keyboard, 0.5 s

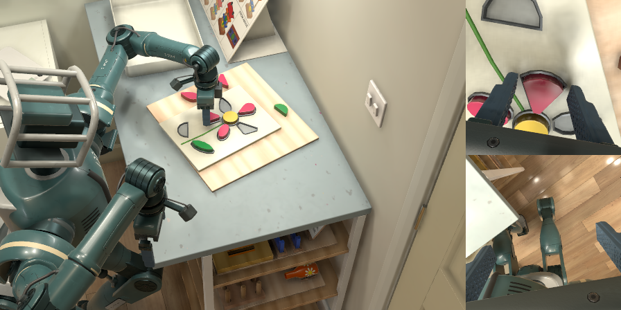R -164 1207 784, 0 100 0, -11 0 -99, 110. L -73 1416 1347, 0 100 -1, 2 1 100, 55. Base. Camera 2321, 0 77 64, 100 0 0

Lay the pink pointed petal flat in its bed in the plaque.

L> a31 r22 w61 e12 x4
